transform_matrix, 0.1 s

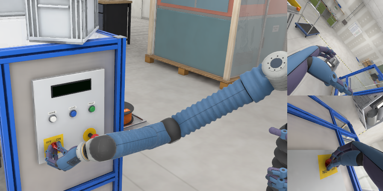R 840 -624 781, 0 -100 0, 70 0 -71, 12, tips 14 26 145, 23 53 142, 6 54 142, -10 50 138. L 665 77 1048, 53 -85 -5, -82 -52 25, 116, tips 15 27 139, 23 -111 142, 6 -111 142, -11 -111 137. Camera 1295 371 1401, -61 -71 -36, -77 64 5
right matrix: -0.710 0.704 -0.004 0.840 0.001 -0.004 -1.000 -0.624 -0.704 -0.710 0.003 0.781; gripper: 0.012; thumb: 0.014 0.026 0.145; index: 0.023 0.053 0.142; middle: 0.006 0.054 0.142; ring: -0.010 0.050 0.138
left matrix: 0.235 -0.815 0.530 0.665 0.089 -0.524 -0.847 0.077 0.968 0.246 -0.050 1.048; gripper: 0.116; thumb: 0.015 0.027 0.139; index: 0.023 -0.111 0.142; middle: 0.006 -0.111 0.142; ring: -0.011 -0.111 0.137

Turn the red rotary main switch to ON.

right matrix: -0.678 0.735 -0.004 0.840 0.001 -0.004 -1.000 -0.625 -0.735 -0.678 0.002 0.781; gripper: 0.000; thumb: 0.018 0.074 0.135; index: 0.019 0.032 0.130; middle: 0.006 0.042 0.136; ring: -0.010 0.049 0.137
left matrix: 0.234 -0.815 0.530 0.664 0.090 -0.524 -0.847 0.077 0.968 0.246 -0.049 1.048
